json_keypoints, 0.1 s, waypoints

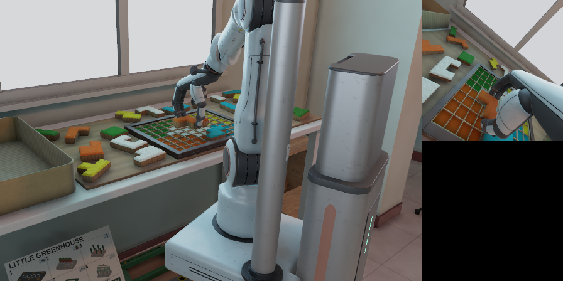R 437 -297 91, 1 -1 -100, 96 -28 1, 63, tips 22 23 176, 34 107 178, 9 107 178, -14 60 79, -31 60 72. Base. Camera -340 865 570, 47 -80 -37, -85 -52 4
{"arm": {"points": [436.2, -296.3, 210.6, 397.0, -285.6, 90.2, 476.8, -308.5, 90.9], "thumb": [21.7, 22.6, 176.5], "index": [33.9, 107.1, 178.0], "middle": [9.3, 106.8, 177.7], "ring": [-14.0, 60.1, 79.4], "little": [-31.2, 59.9, 72.4]}, "base": [0.0, 0.0, 0.000]}

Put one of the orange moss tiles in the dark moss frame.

{"arm": {"points": [430.3, -298.9, 205.2, 396.2, -290.2, 85.4, 462.3, -309.2, 85.0], "thumb": [22.3, 43.0, 172.9], "index": [32.8, 96.3, 176.3], "middle": [9.0, 95.9, 174.9], "ring": [-14.2, 60.4, 79.0], "little": [-30.2, 59.0, 72.8]}, "base": [0.7, 0.0, 0.000]}
